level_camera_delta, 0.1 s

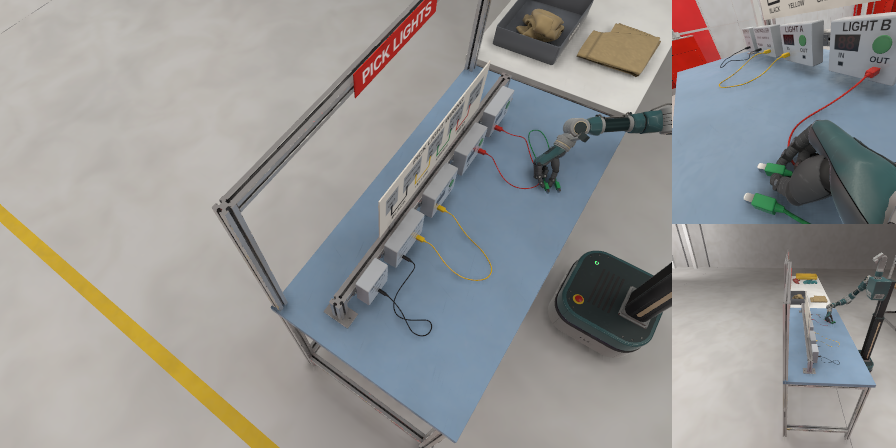R 653 1389 939, 2 71 -71, -100 1 -2, 1, tips 17 35 124, 17 57 125, 6 43 72, -10 40 64, -21 40 58. Base. Camera 2252, -8 86 50, 100 9 0

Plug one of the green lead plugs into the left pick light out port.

R500498499500500500499t501518493i502483493m500500497r500500497l501500498 B500500500
